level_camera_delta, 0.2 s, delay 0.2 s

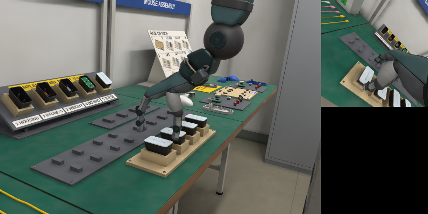R 16 231 624, 0 100 0, -88 0 48, 69, tips 15 7 125, 24 91 126, 7 91 126. Base. Camera 310, 2 28 96, 100 -8 0

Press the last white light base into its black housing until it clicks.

R530440485500500500527t500480497i500515498m500517499 B500500500
